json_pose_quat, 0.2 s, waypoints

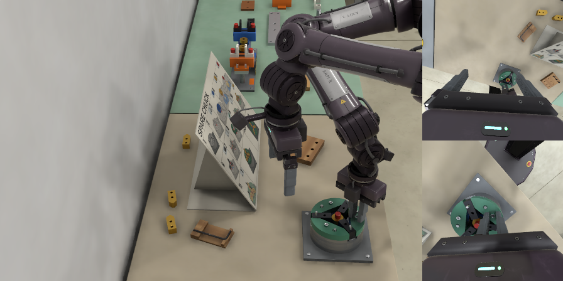R 280 -24 92, 0 0 -100, -56 83 0, 15. L 506 82 367, 0 0 -100, 0 -100 0, 110. Base. Camera 757 979 1161, -10 -79 -61, -98 16 -5
{"right": {"position": [0.280, -0.024, 0.092], "rotation": [0.001, 0.291, -0.957, -0.001], "gripper": 0.015}, "left": {"position": [0.506, 0.082, 0.367], "rotation": [0.000, -1.000, 0.000, 0.001], "gripper": 0.110}, "base": [0.000, 0.000, 0.000]}

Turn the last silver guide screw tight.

{"right": {"position": [0.279, -0.023, 0.094], "rotation": [0.002, 0.386, -0.923, -0.001]}}
